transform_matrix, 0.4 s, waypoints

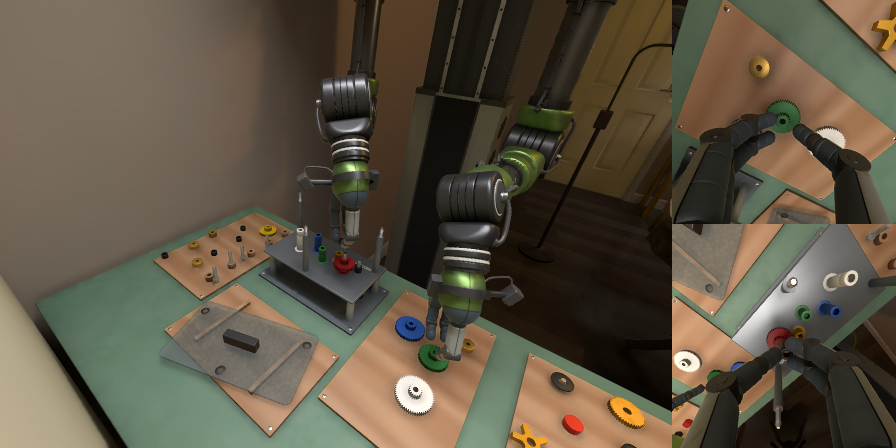R 465 16 140, -3 -4 -100, -65 -76 5, 3, tips 0 -11 145, 12 10 146, -12 10 147. L 485 231 48, -1 0 -100, 87 49 -1, 18, tips 0 18 145, 12 -16 146, -12 -16 146. Base. Camera 853 271 459, -69 -49 -53, -61 79 6
right matrix: 0.759 -0.651 -0.027 0.465 -0.651 -0.758 -0.042 0.016 0.006 0.050 -0.999 0.140; gripper: 0.003; thumb: 0.000 -0.011 0.145; index: 0.012 0.010 0.146; middle: -0.012 0.010 0.147
left matrix: -0.490 0.872 -0.010 0.485 0.872 0.490 -0.004 0.231 0.001 -0.011 -1.000 0.048; gripper: 0.018; thumb: 0.000 0.018 0.145; index: 0.012 -0.016 0.146; middle: -0.012 -0.016 0.146
base: 0.000 0.000 0.000

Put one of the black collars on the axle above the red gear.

right matrix: 0.767 -0.641 -0.026 0.466 -0.642 -0.766 -0.033 0.025 0.001 0.042 -0.999 0.134; gripper: 0.000; thumb: 0.000 -0.004 0.142; index: 0.012 0.005 0.144; middle: -0.012 0.004 0.145
left matrix: -0.490 0.872 -0.009 0.485 0.872 0.490 -0.003 0.231 0.002 -0.010 -1.000 0.048; index: 0.012 -0.017 0.146; middle: -0.012 -0.017 0.146
